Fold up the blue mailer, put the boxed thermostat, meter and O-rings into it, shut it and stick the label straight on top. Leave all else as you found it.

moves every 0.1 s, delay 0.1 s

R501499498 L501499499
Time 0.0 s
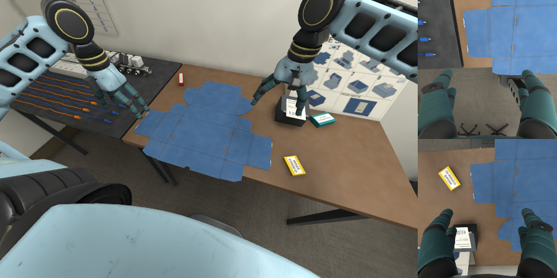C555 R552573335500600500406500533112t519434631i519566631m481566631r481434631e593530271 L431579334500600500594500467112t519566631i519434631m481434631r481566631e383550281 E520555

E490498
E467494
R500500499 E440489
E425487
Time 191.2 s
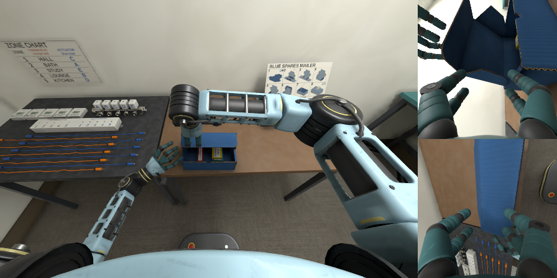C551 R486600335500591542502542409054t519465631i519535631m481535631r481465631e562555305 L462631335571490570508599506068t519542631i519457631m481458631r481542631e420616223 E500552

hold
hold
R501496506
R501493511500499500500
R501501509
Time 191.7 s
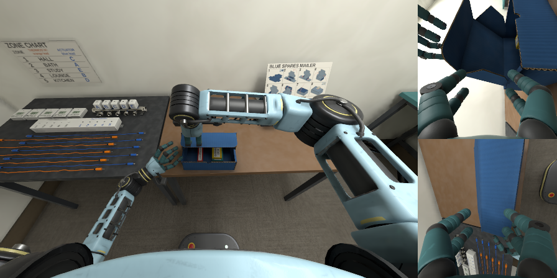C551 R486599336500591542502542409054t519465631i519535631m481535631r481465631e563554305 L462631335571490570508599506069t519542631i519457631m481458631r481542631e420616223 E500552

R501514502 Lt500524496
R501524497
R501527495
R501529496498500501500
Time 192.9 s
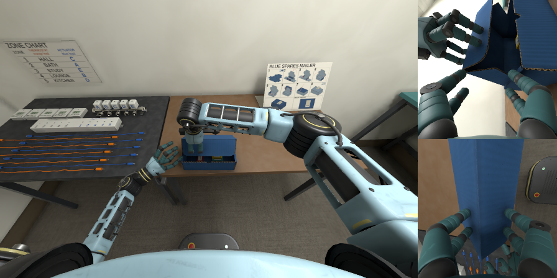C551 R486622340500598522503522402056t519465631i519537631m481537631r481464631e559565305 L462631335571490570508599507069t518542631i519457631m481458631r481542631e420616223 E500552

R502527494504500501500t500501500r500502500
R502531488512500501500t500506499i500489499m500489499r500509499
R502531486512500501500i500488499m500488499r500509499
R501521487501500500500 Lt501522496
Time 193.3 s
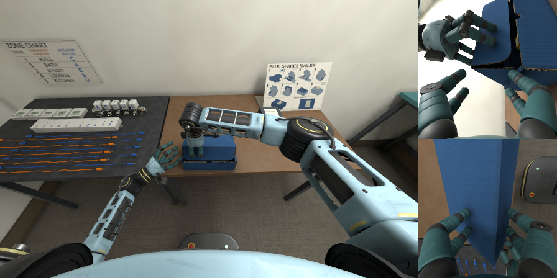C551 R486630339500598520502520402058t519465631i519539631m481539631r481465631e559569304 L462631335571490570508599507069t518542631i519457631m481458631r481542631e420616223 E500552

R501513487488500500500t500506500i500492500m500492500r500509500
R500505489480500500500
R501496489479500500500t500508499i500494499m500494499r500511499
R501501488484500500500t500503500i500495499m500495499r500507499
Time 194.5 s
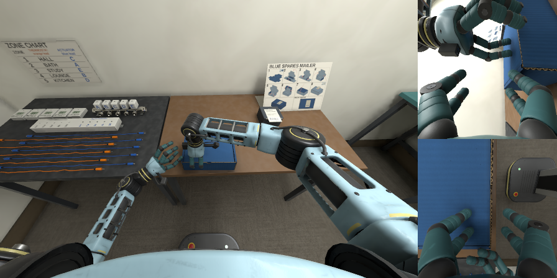C551 R487640330500600500502500400052t519466631i519534631m481534631r481466631e557574302 L462631335571490570508599506069t519542631i519457631m481458631r481542631e420616223 E500552

Rm500501500 Lt500522496
Rr500500501
R501497501t500505500i500494500m500494500r500506500 L500503500500501502500t500506499i500507500m500506500r500494500
R504479501499502501500t500512500i500488500m500488500r500512500 L496490502501503505500t500492500i500513500m500512500r500488500
R509461500499504502500t500512500i500488500m500488500r500512500 L492476503502505509500t500489500i500513500m500512500r500488500
R519459498498510504500t500508500i500493500m500496500r500508500 L492470505504507513500t500488500i500512500m500512500r500488500
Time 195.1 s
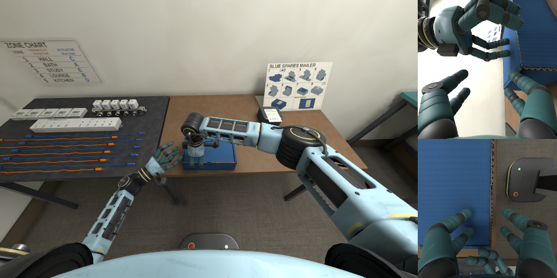C551 R487638330500600500502500400045t519469631i519530631m481530631r481469631e558573302 L462631335572491569506600506062t519541631i519463631m481463631r481537631e418616223 E500552

R529469495498515506500t500510497i500484495m500484495r500516495 L496475505505510516500t500488500i500512500m500512500r500488500e468486518
R536481495497519507500t500504500i500496500m500496500r500504500 L499483507506511518500t500488500i500512500m500512500r500488500
R539489496496520508500t500508498i500487496m500487496r500512496 L501488509506512519500t500488500i500512500m500512500r500488500
R539493497496520508500t500498501i500502501m500502501r500497501 L501491509505512519500t500488500i500507500m500505500r500495500
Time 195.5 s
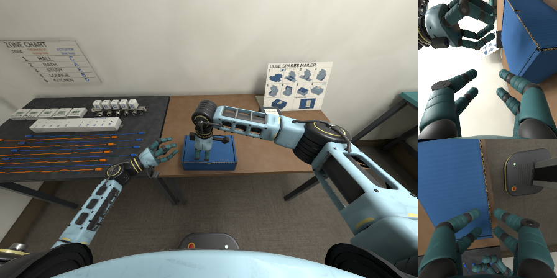C551 R495626329493600499486498401019t519481630i519517629m481517629r481483629e571570302 L460622337580502560490599511031t519525631i519477631m481477631r481523631e407611228 E500552

R538494497496520508500t500498501i500504501m500504501r500496501 L500493509505511519500t500495500i500505500m500506500r500495500
R538494496496520508500m500506502r500494502 L500493508506511519500i500501500m500502500r500498500
R538494495496521508500 L501493508506511519500t500494498i500510497m500511497r500489497
R539494496496521508500r500499501 L501493508506512519500t500498500i500502500m500502500r500497500
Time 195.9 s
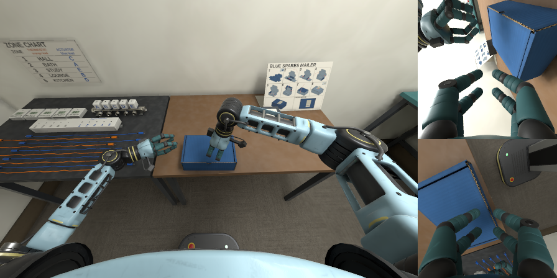C551 R508624328483598497463491407022t519480631i519518630m481519630r481481630e587571296 L460620340585517550469593520015t519516631i519485631m481485631r481516631e399605237 E500552

R538494496496520508500 L501494508505512519500t500494498i500508497m500508497r500492497
R538494496496520508500 L501494508505512519500t500501501i500498501m500497501r500502501
R538494496496520508500 L501494509505511519500m500497501r500503501
R538494496496520508500 L501494509505511519500i500496502
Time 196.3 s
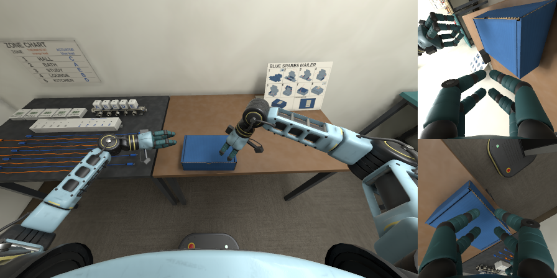C551 R521622327472596499442482420024t519480631i519520631m481520631r481480631e601571287 L460618343586534539453582532004t519511630i519491629m481491630r481509630e394600247 E500552

R538494496496520508500 L501494508505511519500
R537494496496520507500 L501494508505511519500
R537494496496520507500 L501493508506512519500
R537495495496520508500 L502493508506512519500
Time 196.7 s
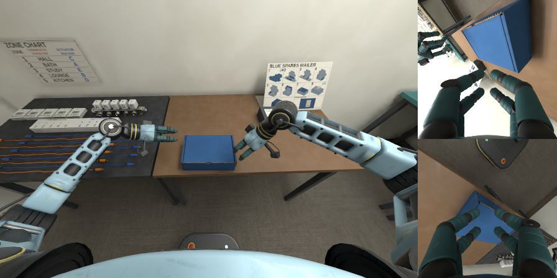C551 R534619326463593502427473438024t519480631i519520631m481520631r481480631e613569276 L460616346580551530441568543010t519513631i519487631m481487631r481513631e393595256 E500552

R537494496497520508500 L502494508506511519500
R537494495497520508500 L502494508505511519500
R537494496497520508500 L502494508505511519500
R537494496497520508500 L502494508505511519500
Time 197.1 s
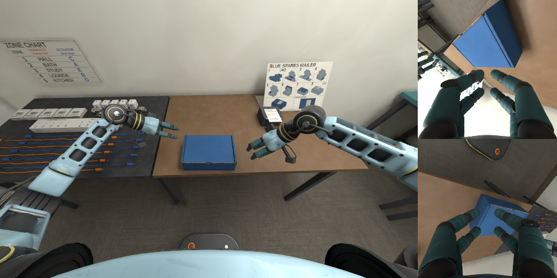C551 R547617325456589509417463459024t519480631i519520631m481520631r481480631e622565263 L461615349570567523434550556010t519513631i519487631m481487631r481513631e394590266 E500552

R535495496497519507500 L502494507505511518500
R524496497498513505500 L501495505504508513500
R512498497
hold
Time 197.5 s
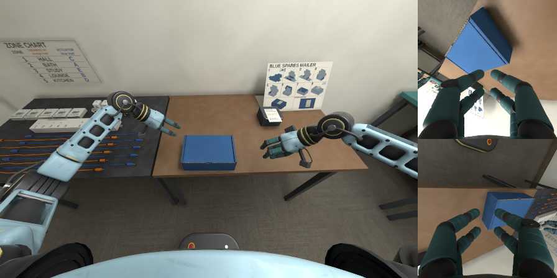C551 R558616325451586516414454479024t519480631i519520631m481520631r481480631e626559252 L461613352558580519433532567010t519513631i519487631m481487631r481513631e397586274 E500552

L499500499
hold
hold
hold
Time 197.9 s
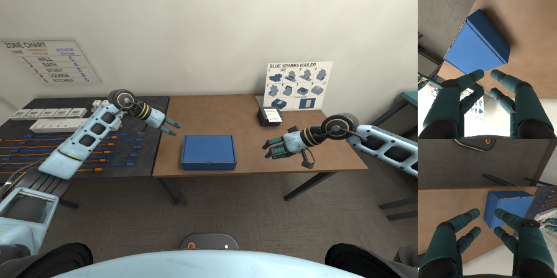C551 R559616324451585516414454481024t519480631i519520631m481520631r481480631e627558251 L461613352556581519434531568010t519513631i519487631m481487631r481513631e397586274 E500552

R499499499
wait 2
R498500499500500501500
R494501504501502504500
R487502512503506509500
R479503523505511516500
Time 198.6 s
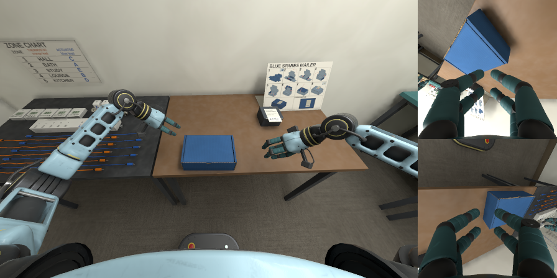C551 R558616325449585517414452481024t519480631i519520631m481520631r481480631e626558251 L461613352556581519434531568010t519513631i519487631m481487631r481513631e397586274 E500552

R473503533507516522500
R472504543509523528500
R477505551510529532500
R488507555511536534500
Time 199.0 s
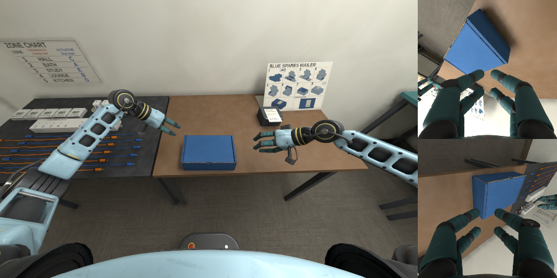C551 R551616334437572529423437489024t519480631i519520631m481520631r481480631e625563255 L461613352556581519433531568010t519513631i519487631m481487631r481513631e397586274 E500552

R503511556511542534500
R521518551510546532500
R537525541509548528500
R549533528507548524500
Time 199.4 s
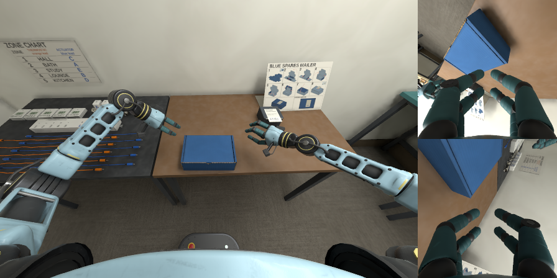C551 R548619357437537568458410510024t519480631i519520631m481520631r481480631e621574258 L461613352556581519433531568010t519513631i519487631m481487631r481513631e397586274 E500552

R554536514505545519500
R553537503504540514500
R546532495503533509500e490520496
R534524492502525506500
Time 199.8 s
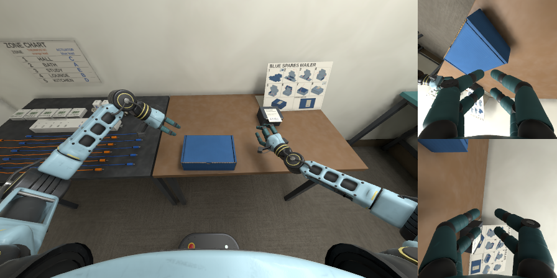C551 R566631365474520594490402518024t519480631i519520631m481520631r481480631e617585255 L461613352556581519434531568010t519513631i519487631m481487631r481513631e397586274 E500552

R520514493501515503500
hold
hold
hold
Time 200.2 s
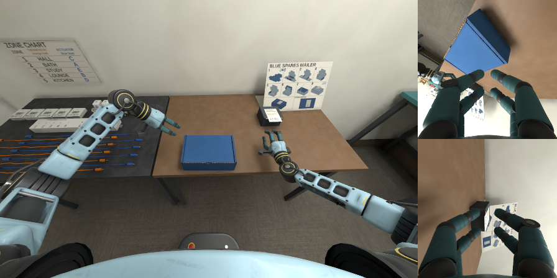C551 R575637364494517598499402517024t519480631i519520631m481520631r481480631e615588255 L461613352556581519434531568010t519513631i519487631m481487631r481513631e397586274 E500552

hold
B502497500
B510488500
B520477500
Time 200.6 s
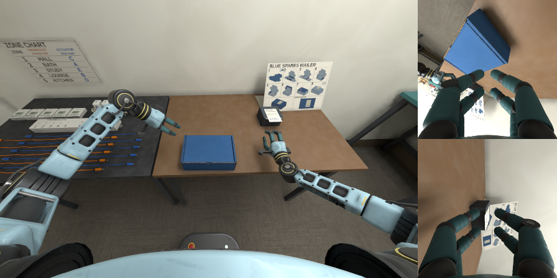C551 R575637364495517598499402517024t519480631i519520631m481520631r481480631e616588255 L461613352556580519434531568010t519513631i519487631m481487631r481513631e398586275 E500552

B528467500
B531463500
B529465500
B522473500
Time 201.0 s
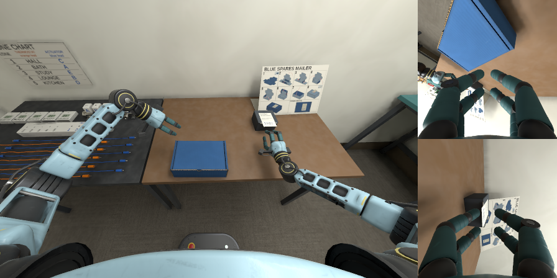C551 R576637364495518598499402518024t519480631i519520631m481520631r481480631e615588255 L461613352556581518434531568010t519513631i519487631m481487631r481513631e398586275 E500552

B512485500
R494495495
hold
hold
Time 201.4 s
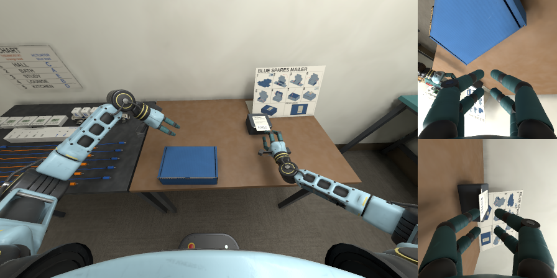C551 R574637363494518598499402518024t519480631i519520631m481520631r481480631e614588253 L460613351556581519433530568010t519513631i519487631m481487631r481513631e395586272 E500552

hold
hold
hold
hold
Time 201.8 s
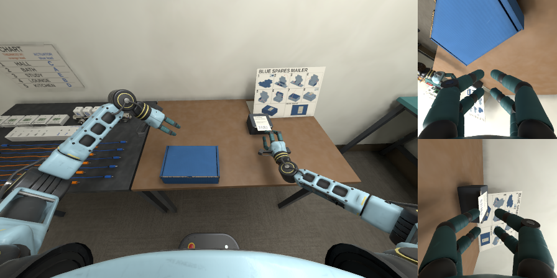C551 R575637364495518598499402518024t519480631i519520631m481520631r481480631e615589255 L461613352556581518434531568010t519513631i519487631m481487631r481513631e397586274 E500552

hold
hold
hold
hold
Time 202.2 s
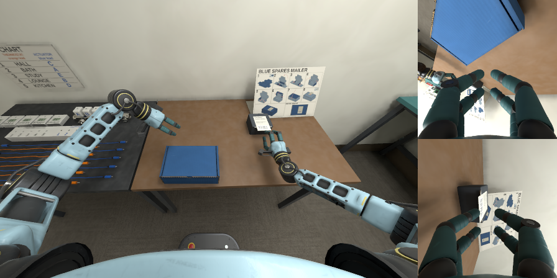C551 R575637364495517598499402517024t519480631i519520631m481520631r481480631e615588255 L461613352556581519434531568010t519513631i519487631m481487631r481513631e397586274 E500552

hold
R501509512507500500500
R502519524513501500500
R502522534514500500500
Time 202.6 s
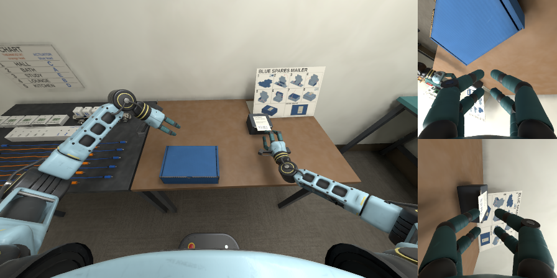C551 R575638365495515599499401515024t519480631i519520631m481520631r481480631e614590255 L461613352556581519434531568010t519513631i519487631m481487631r481513631e397586274 E500552

R500519536511500500500
R499510531507500500500
R498504523
R499500512
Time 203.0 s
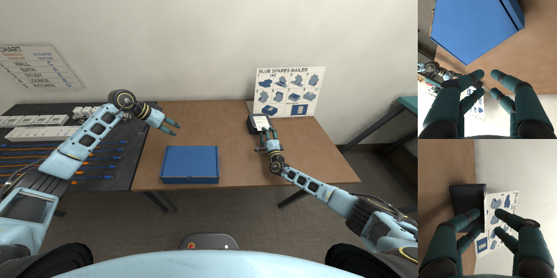C551 R576644377495501600500400501024t519480631i519520631m481520631r481480631e601599264 L461613352556581519433531568010t519513631i519487631m481487631r481513631e397586274 E500552

hold
hold
R500499500
hold
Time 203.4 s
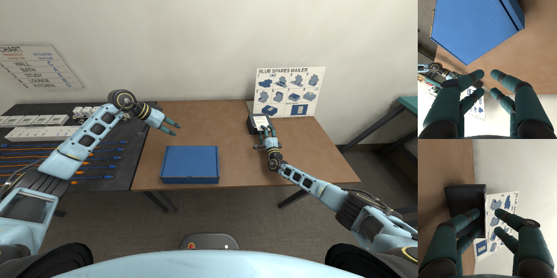C551 R575645380495500600500400500024t519480631i519520631m481520631r481480631e599600266 L461613352556581519434531568010t519513631i519487631m481487631r481513631e397586274 E500552

Rt500505500i500496500m500496500r500505500
hold
Rt500505500m500496500r500505500
Rt500505500i500496500m500496500r500505500
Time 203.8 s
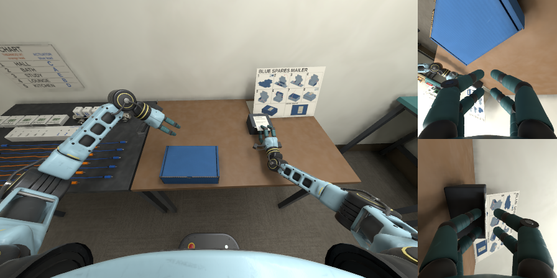C551 R575645381495500600500400500018t519484631i519517631m481517631r481483631e599600267 L461613352556581519434531568010t519513631i519487631m481487631r481513631e397586274 E500552

Rt500505500m500496500r500505500
Rt500505500i500496500m500496500r500505500
Rt500505500i500496500m500496500r500505500
Rt500505500m500496500r500505500
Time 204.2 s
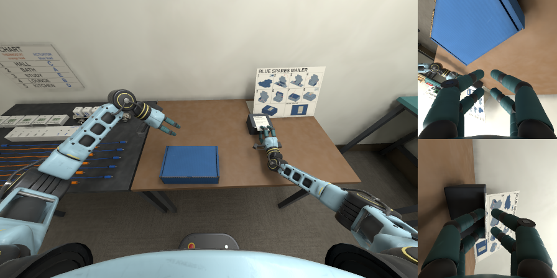C551 R575645381495500600500400500008t519490631i519513631m481513631r481489631e598600267 L461613352556581519434531568010t519513631i519487631m481487631r481513631e397586274 E500552

Rt500505500i500496500m500496500r500505500
Ri500496500m500496500r500504500
Rm500496500
Rt500503499i500497499m500496499r500504498
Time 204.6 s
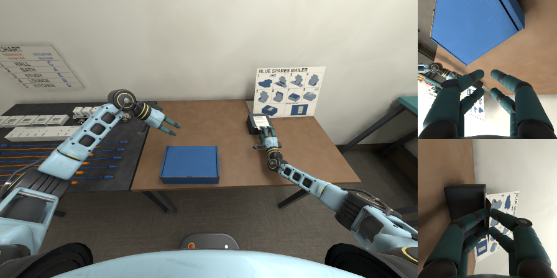C551 R575645381495500600500400500000t519495631i519510631m481509631r481494631e599600267 L461613352556581519434531568010t519513631i519487631m481487631r481513631e397586274 E500552

R500499499t500509495i500488494m500487493r500513493
Rt500514492i500480489m500480488r500522487
Rt500515492i500478488m500478487r500524486
Rr500523486
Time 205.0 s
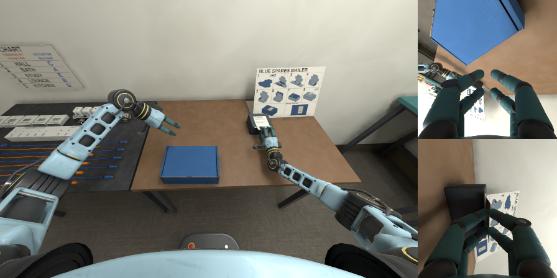C551 R575645381495500600500400500000t519497630i519508630m481507631r481495631e598600266 L461613352556581519434531568010t519513631i519487631m481487631r481513631e397586274 E500552

R500498498t500513493
R500491498498500500500r500521487
R501482497496500500500
R501474495493500500500
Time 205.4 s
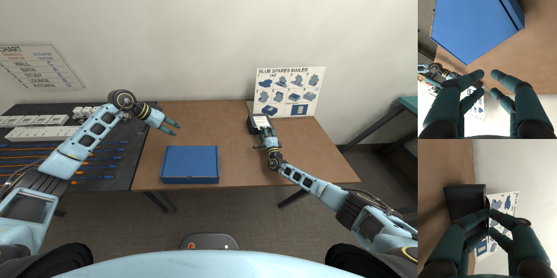C551 R575644381495501600500400501000t519497630i519508630m481507630r481496630e599599266 L461613352556581519434531568010t519513631i519487631m481487631r481513631e397586274 E500552

R500468493491500500500
R500462490489500500500e529474490
R499456487487499500500
R499451484484499499500
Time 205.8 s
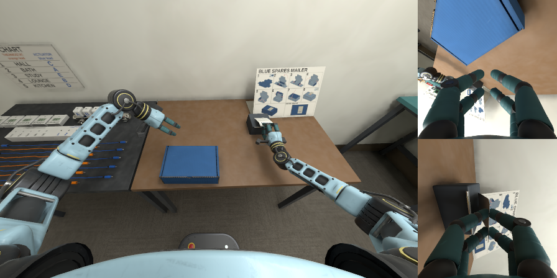C551 R576634379496511599500401511000t519497630i519508630m481507630r481496630e608594262 L461613352556581519434531568010t519513631i519487631m481487631r481513631e397586274 E500552

R499452483483499499500
R499466487487499499500
R499483492
R500495497498500500500
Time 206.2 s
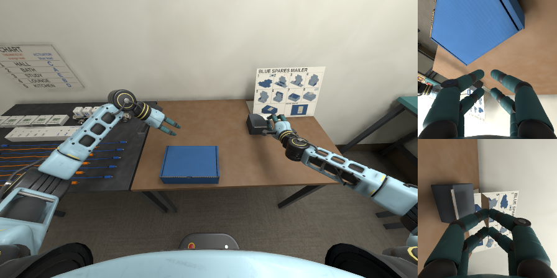C551 R576619374495529596498404529000t519497630i519508630m481507630r481496630e618579260 L461613352556581519434531568010t519513631i519487631m481487631r481513631e397586274 E500552

hold
hold
R500499499
hold
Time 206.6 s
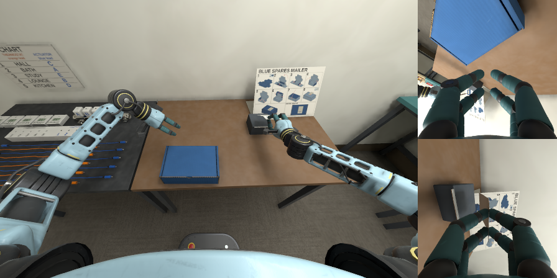C551 R576618373495531595498405531000t519497630i519508630m481507630r481496630e619577260 L461613352556581519434531568010t519513631i519487631m481487631r481513631e397586274 E500552

hold
R500498499
hold
hold
hold
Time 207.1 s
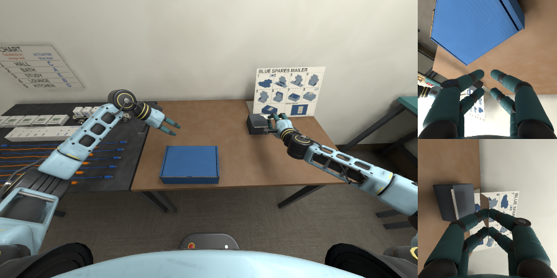C551 R576618373495531595498405531000t519497630i519508630m481507630r481496630e619577260 L461613352556581519434531568010t519513631i519487631m481487631r481513631e397586274 E500552

B499500499
B491499489
B477498472
B465497459
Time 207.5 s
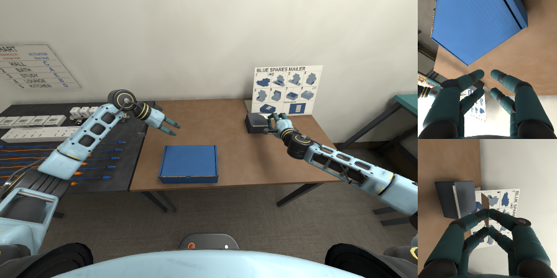C552 R576618372495531595498405531000t519497630i519508630m481507630r481496630e619577260 L461614351556581518434531568010t519513631i519487631m481487631r481513631e397586272 E500552

B463497457
B471498466
B486499482
hold
